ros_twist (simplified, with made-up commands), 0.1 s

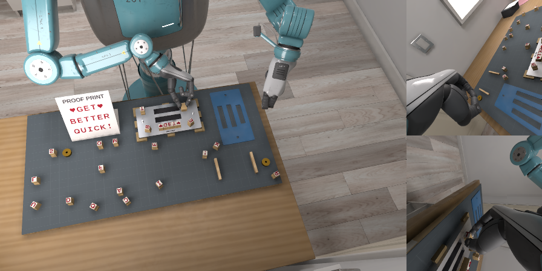R 366 57 52, 67 -2 -74, 3 100 0, 3, tips 15 33 124, 17 58 125, 7 44 67. L 482 270 184, 0 0 -100, -91 42 0, 0, tips 17 -42 106, 19 -54 107, 7 -44 68. Base. Camera 868 -30 876, -41 14 -90, 22 97 5

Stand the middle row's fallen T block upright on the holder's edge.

right_twist: {linear: {x: 0.000, y: -0.001, z: 0.053}, angular: {x: 0.00, y: 0.00, z: 0.00}}
right_gripper: {position: 0.000}
right_thumb: {thumb_x: 0.000, thumb_y: 0.000, thumb_z: 0.000}
right_index: {index_x: 0.000, index_y: 0.000, index_z: 0.000}
right_middle: {middle_x: 0.000, middle_y: 0.000, middle_z: 0.000}
left_twist: {linear: {x: 0.000, y: 0.000, z: 0.000}, angular: {x: 0.00, y: 0.00, z: 0.00}}
left_gripper: {position: 0.000}
left_thumb: {thumb_x: 0.000, thumb_y: 0.000, thumb_z: 0.000}
left_index: {index_x: 0.000, index_y: 0.000, index_z: 0.000}
left_middle: {middle_x: 0.000, middle_y: 0.000, middle_z: 0.000}
cmd_vel: {linear: {x: 0.000, y: 0.000}, angular: {z: 0.00}}
